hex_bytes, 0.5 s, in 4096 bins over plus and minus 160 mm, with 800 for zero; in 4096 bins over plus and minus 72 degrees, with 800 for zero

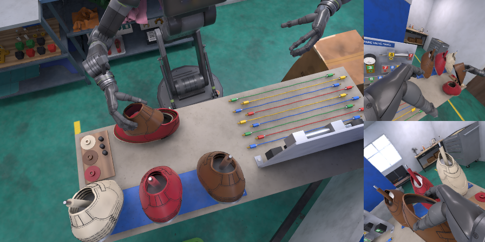R -168 698 317, 87 40 -28, -31 3 -95, 73, tips 15 1 126, 21 87 126, 4 92 126, -12 98 122, -29 106 101. L 361 614 569, -84 53 -9, -7 7 100, 96, tips 16 12 123, 21 -102 125, 3 -106 126, -13 -107 122, -27 -102 104. Base. Camera 993, -2 92 38, 100 2 0

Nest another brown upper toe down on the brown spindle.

DD296CAF17588809836A77F880C7FC8097F18038047F08037FC7ED7FF8008008007FC7F6801800800800000800800800800800800800800800800800800800800800800800800
